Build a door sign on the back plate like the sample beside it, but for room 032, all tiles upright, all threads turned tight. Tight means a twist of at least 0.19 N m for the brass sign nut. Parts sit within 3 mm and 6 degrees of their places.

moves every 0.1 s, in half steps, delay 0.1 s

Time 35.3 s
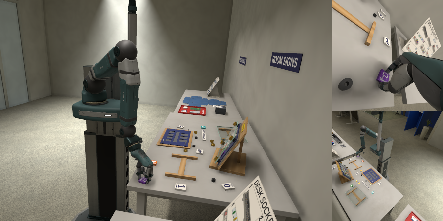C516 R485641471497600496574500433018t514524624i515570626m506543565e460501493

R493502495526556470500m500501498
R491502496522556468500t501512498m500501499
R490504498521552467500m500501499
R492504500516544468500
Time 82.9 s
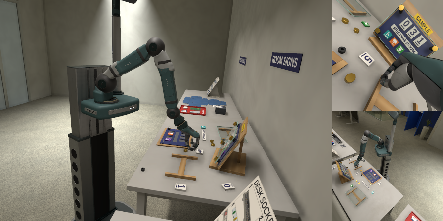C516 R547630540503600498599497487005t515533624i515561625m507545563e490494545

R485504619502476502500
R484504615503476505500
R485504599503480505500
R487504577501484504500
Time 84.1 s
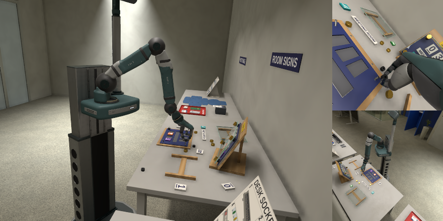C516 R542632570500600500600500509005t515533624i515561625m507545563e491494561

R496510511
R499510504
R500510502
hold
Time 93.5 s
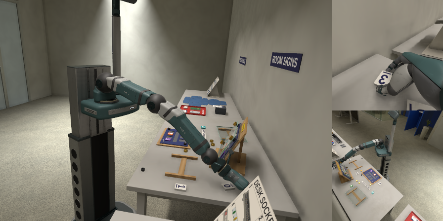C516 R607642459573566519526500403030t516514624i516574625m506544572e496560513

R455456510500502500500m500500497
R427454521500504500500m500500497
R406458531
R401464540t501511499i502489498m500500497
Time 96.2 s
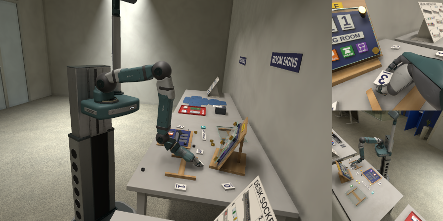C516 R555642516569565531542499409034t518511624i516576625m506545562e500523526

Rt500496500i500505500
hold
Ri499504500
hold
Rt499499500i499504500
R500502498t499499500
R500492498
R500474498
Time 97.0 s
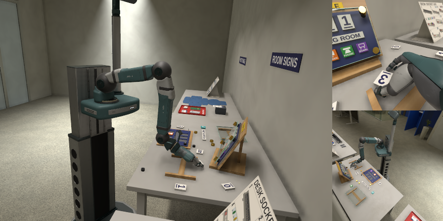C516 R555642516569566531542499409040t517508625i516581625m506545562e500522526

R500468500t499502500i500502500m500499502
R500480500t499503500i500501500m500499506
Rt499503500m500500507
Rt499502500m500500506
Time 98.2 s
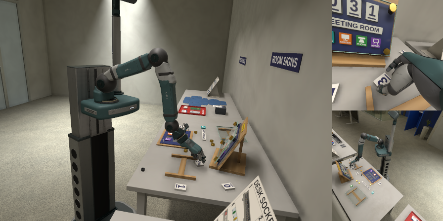C516 R556637517525594524572499431032t515514624i515580625m506544574e494505530

R509496506452428536500
R504498509450426527500
R502500511450424519500
R502500511447424510500
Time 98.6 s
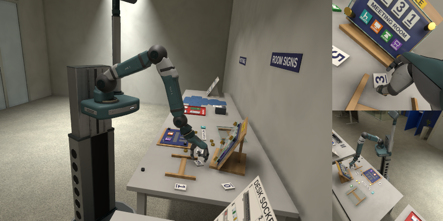C516 R556637517499600496597500476033t515514624i515580625m506544574e494503533

R500502510444426504500
R496504511443432497500
R494504511445438491500
R494514509457454492500
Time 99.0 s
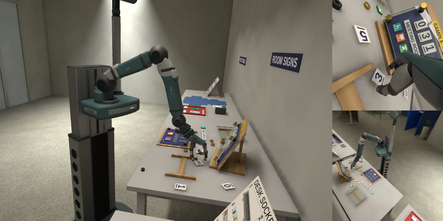C516 R556637518511590459597499525033t515514624i515580625m506544574e495504536

R495532505474476495500
R498534500
R500520500498498500500
R500504500
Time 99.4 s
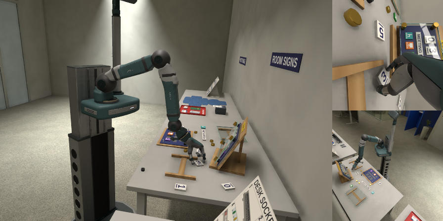C516 R556642518518585451593501536033t515514624i515580625m506544574e498510536

hold
hold
Rt500505500i500495500
hold
Rt500505500i500495500
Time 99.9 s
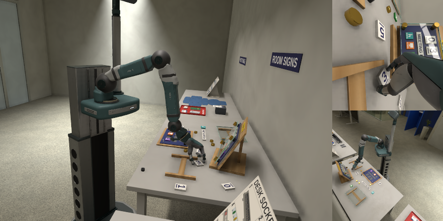C516 R556642518518585451593501536029t515516624i515578625m506544574e498510536

Rt500504500i500495500
Rt500504500i500495500
Rt500504500i500495500
Rt500501500i500499500
Rt501504499i501495499m500500499
Rt501508498i501491498m500500497
Rt501510498i502489498
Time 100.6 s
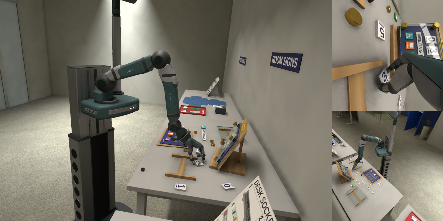C516 R556642518518585451593501536022t515521624i515572625m506544573e498510536

R500500498506506501500i501490498m500500497
R503498496517516505500t500507499i501493499m500500497
R505498495529528508500t500504500i500496500m500500497
R505498493537538507500m500500497
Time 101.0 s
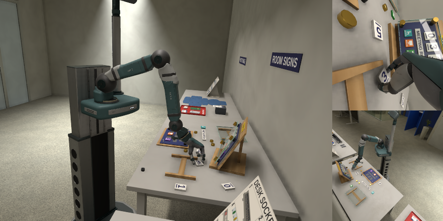C516 R556642518511590459597500526022t515521624i515572625m506544569e497508535

R503498493540546506500
R503498493540548504500t501505499
R502498492538550501500
R500500492537550497500
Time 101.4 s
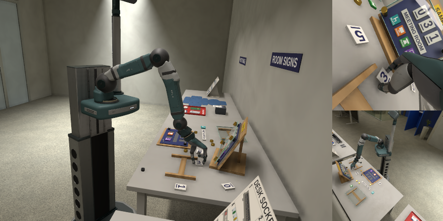C516 R556641517499599484600500492022t515521624i515572626m506544567e496507533

R500500492536550493500
R500500492534550490500
R498500491533552486500
R495502493534552484500
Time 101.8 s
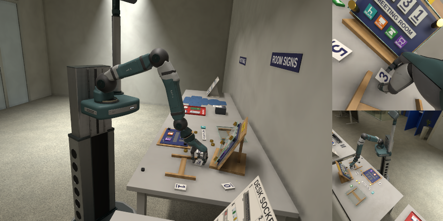C516 R556641517504600508591500458022t515521624i515572626m506544567e495507531

R493502495532550480500
R493502495531548475500
R493502497530546471500
R491504496530544469500
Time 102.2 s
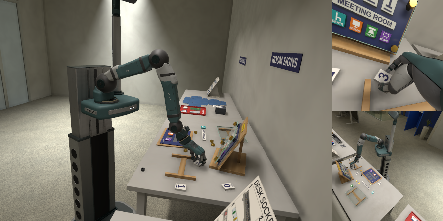C516 R556641517526593525571499429022t515521624i515572626m506544567e496509529

R491506496529542465500
R490506498528538459500i501494499
R492508498526534458500t501505499i501493498m500501499
R492508498521526463500t501507499i501492498m500501498
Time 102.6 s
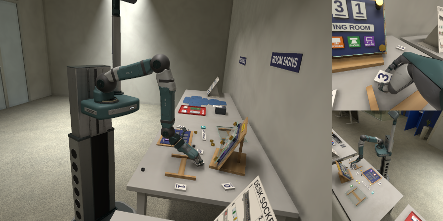C516 R555642516557576532549500413022t515521624i515572625m506544567e498517527

R494506499515516472500t501508499i501492498m500501498
R498502502507508485500t500510499i501491499m500500498
R500500500t500511498i501490498m500500498
Rt500507499i501493499
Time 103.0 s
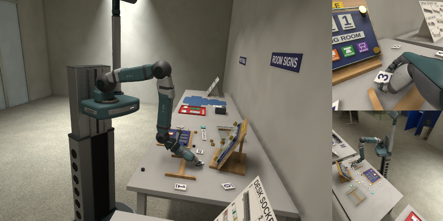C516 R555642516568566532542500409022t516521624i515572625m506545564e500522527

Rt500504499i500496499
Rt500502500i500498500m500500501
Rt500501500i500499500m500500501
Rt500498500i500502500
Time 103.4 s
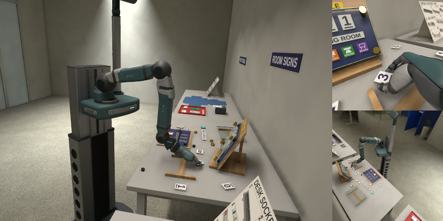C516 R555642516568566532542500409023t516520624i515572626m506545564e500522527

Rt500496500i500504500
Rt500496500i500504500
hold
hold
hold
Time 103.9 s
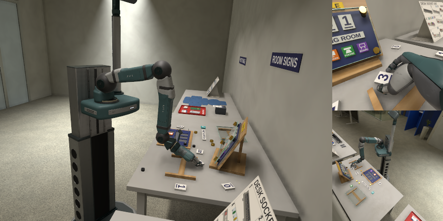C516 R555642516568566532542500409029t516516624i515577626m506545564e500522527

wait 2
R500488500
R500466500498498502500
R504462501491490517500m500499504
R508476502481478537500i500501500m500500506
R512490502468462551500m500500506
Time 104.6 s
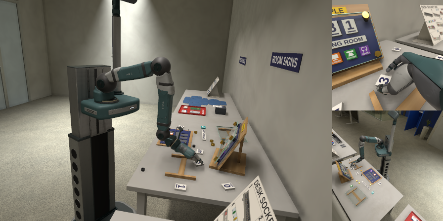C516 R555637516562572532546499411029t515516624i515577626m506544566e497512528

R512494502461448556500m500500505
R511492504455438553500m500499504
R511492506453432544500
R509496506450426535500
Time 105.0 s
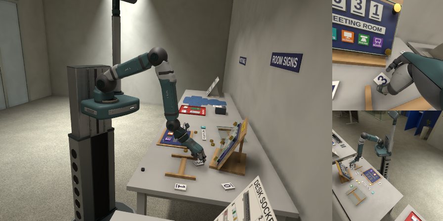C516 R556636517520595522576499435029t515516624i515578625m506543573e493504531

R506500509450424527500m500500501
R504500511448422518500
R502500511445422512500
R498502512444426504500
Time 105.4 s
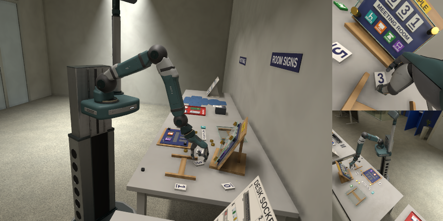C516 R556636517499600490599499484029t515516624i515578625m506543574e494503534

R496504511443432497500
R494504509451442493500
R495502507459458492500
R495502505475474493500
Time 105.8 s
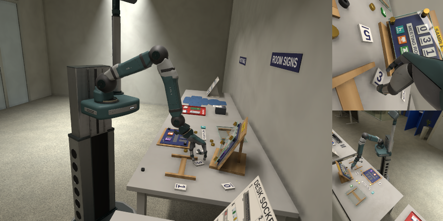C516 R556637518513589457596500528029t515516624i515578625m506543574e495505536

hold
hold
R500500498500500500500
hold
hold
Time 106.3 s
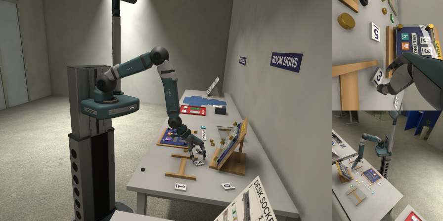C516 R556637518519585451593500536029t515516624i515578625m506543574e496505536

Rt500493500i500507500
hold
hold
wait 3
R500510500
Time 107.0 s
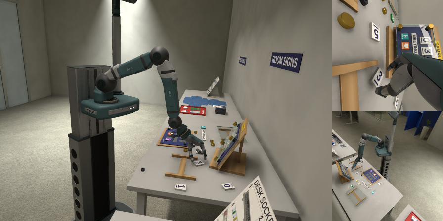C516 R556637518519585451593500536039t515509624i515584625m506543574e496505536

R500530498
R500536498
R500524498
hold
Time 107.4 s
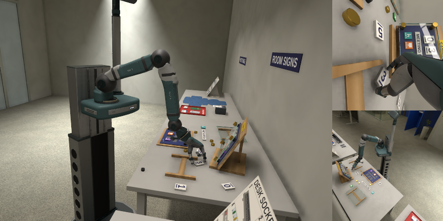C516 R556642517518585451593500536039t515509624i515584625m506543574e498510536

hold
hold
Rt500507500i500495500
hold
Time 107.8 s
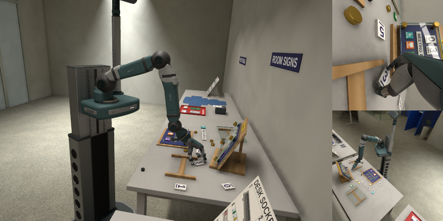C516 R556642517519585451593500536039t515510624i515584625m506543574e498510536

hold
Rt501504500i501495500
Rt501503500i501495500
Rt501503500i501495500
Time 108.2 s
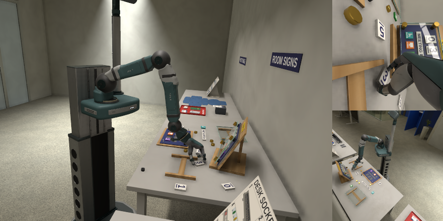C516 R556642517519585451593500536030t514516624i515579625m506543574e498510536

Rt501504500i501495500
Rt501502500i501497500
Rt501506499i501493499m500500498
Rt501510499i501489499m500500497
R500500498508506502500m500500497
R503500496519518506500t501511499i501489499m500500497
R503498494531532508500m500500497
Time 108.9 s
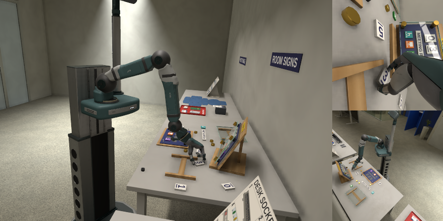C516 R556642517515588455595500530028t514517624i515577625m506543571e498509535

R503498493539542509500i501489498m500500497
R503498493542548506500
R504500491542552502500t503511498m500500497
R502500490541554498500
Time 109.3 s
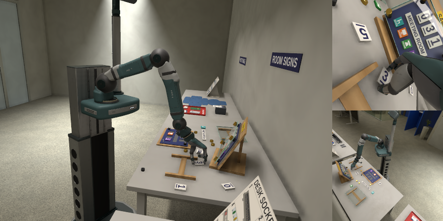C516 R556642517500598479600499499028t513517624i515577625m506543567e496507533

R502500492540556495500m500500497
R499500494538554491500
R497502493537554487500m500501498
R495502493536554482500
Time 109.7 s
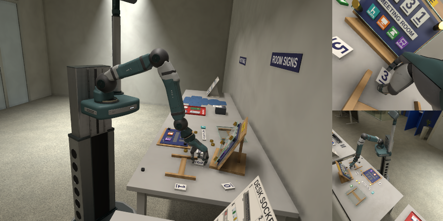C516 R556642516503600506592500461028t515517624i515577625m506544564e495508531

R493502493534554480500
R493502495535552476500
R493504497534550472500
R493506497530544469500
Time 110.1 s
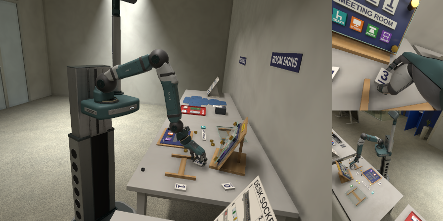C516 R556641516525594525571500430028t515517624i515577625m506544564e496509529

R493506497524536472500
R494504497516524479500
R496504499508512489500t500511499m500501499
R500488502
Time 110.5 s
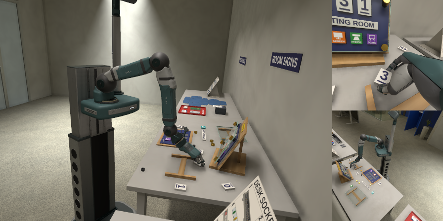C516 R555642516543585530557500418029t516517624i515577625m506545564e497512528

R501460506500498500500
R504448531498492500500
R509458569498484502500
R512478598497476504500
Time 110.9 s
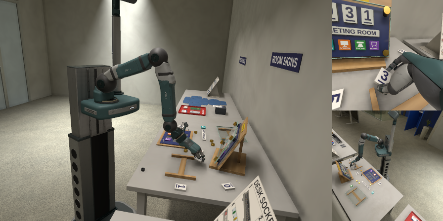C516 R556634522541585532561500421029t515517624i515577625m506545563e495505532

R513490612497474504500
R504498617497472504500
R500498618498472502500
R496498617498472502500
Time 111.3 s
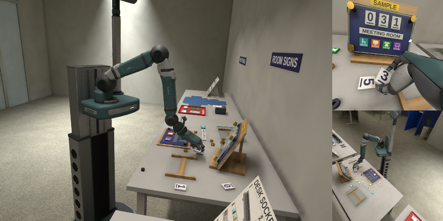C516 R557633545533587537575500434029t515517624i515577625m506545563e496503545

R490500618500472502500
R483500619499472504500t499511498i502489499
R480500616497472504500
R474500615498472502500
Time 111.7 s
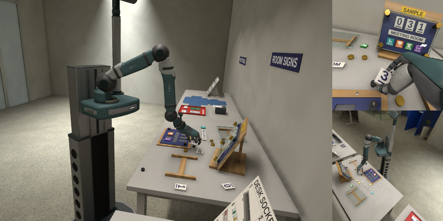C516 R554633568523588541587501450029t514517624i515577625m506545563e496502558

R468500614498472502500
R464498613498472502500
R460498611498472502500
R462506594498476502500
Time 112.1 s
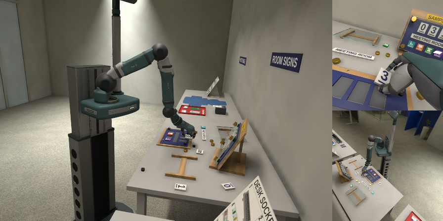C516 R546633590514589543595501468029t514517624i516577625m506545563e494501570

R468520569498482502500
R482524541500490502500
R492516519t502511499
R497504506
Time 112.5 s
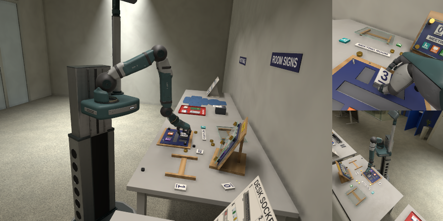C516 R542637600509590543597502476029t514517624i516577625m506545563e494503576

hold
hold
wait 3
R500498502
hold
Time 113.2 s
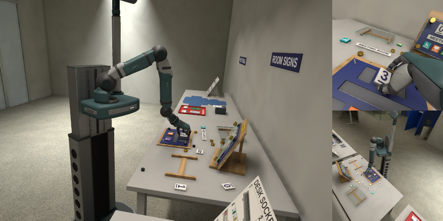C516 R542636600509590543597502476029t515517624i516577625m506545563e494503577

R500500500
hold
hold
R500502498502502498500
R499506496503502494500
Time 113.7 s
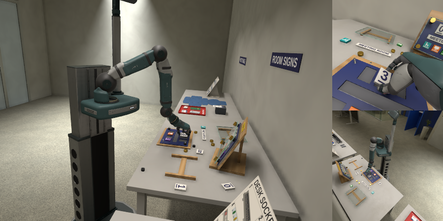C516 R542636600510589544597501476029t515517624i516577625m506545563e494504577

R499510496503502496500
R500512498
R500508500
R496502501
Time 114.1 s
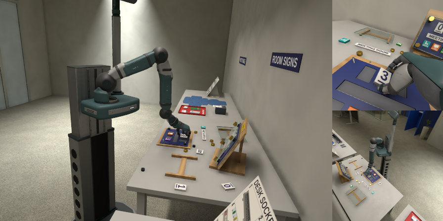C516 R542638600511589544597500475029t515517624i516577625m506545563e495506577

hold
R496500499
R498502498498500502500
R499502496497500506500
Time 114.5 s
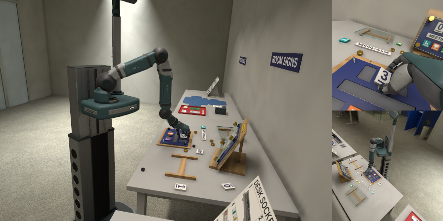C516 R541639600511589544597500475029t515517625i516578625m506545563e495506577

R501502494
R499502494
hold
R500504498
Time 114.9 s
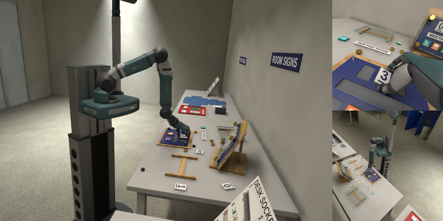C516 R541639599510590543597502475029t515517625i516577625m506545563e495505576

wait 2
Rt501508499i500492499
Rt500503500i500497500
Rt500499500i500501500
Rt500497500i500504500
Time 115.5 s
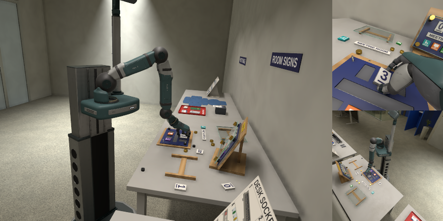C516 R541639599510590543597502475030t516516625i516578625m506545563e495505576

Rt500495500i500505500
R500502500
Ri500504500
Ri499504500
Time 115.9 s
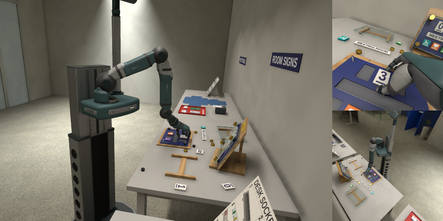C516 R541639599510590543597502475037t516511625i517581625m506545563e495505576

Ri500504500
Ri499504500
R500498500i499504500
R500482500
R502468500m500500501
R500472500i500498500m500499505
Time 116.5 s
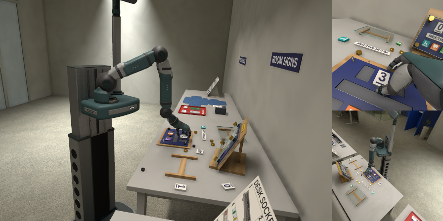C516 R541636599509590543597502475039t516511625i516585625m506545563e493502576

Rm500500506
R500498500i499498500m500500506
Rm500500505
R500498500m500499505
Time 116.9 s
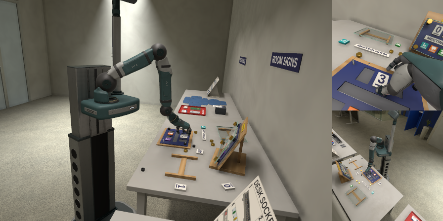C516 R541634599509590543597502475038t516511625i515583625m506545570e493501576

R500494500
R500490500m500499502
R500492500
hold
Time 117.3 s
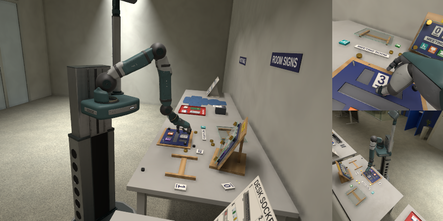C516 R541633599509590543597502475037t515511625i515583625m506544574e492500575

hold
B499500501
B498500502
B496500504
B497500505
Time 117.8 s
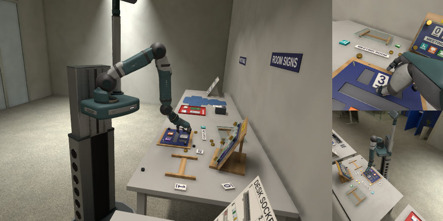C516 R541633599509590543597502475037t515511625i515583625m506544574e491500576

hold
hold
hold
hold
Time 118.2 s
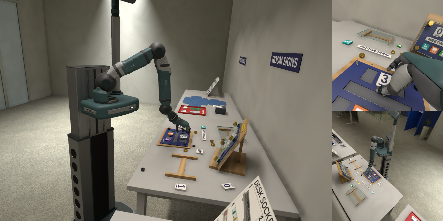C516 R540633601509590543597502476037t515511625i515583625m506544574e491500577

hold
hold
R510492471504510501500t499497500i500503500
R517484442506520501500
